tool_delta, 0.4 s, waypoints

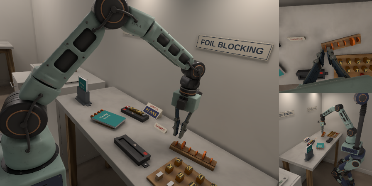R 214 409 620, 0 100 0, 80 0 -59, 13. Base. Camera 491, 4 37 93, 99 -10 0

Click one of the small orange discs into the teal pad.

R499502537500500500500 B500500500
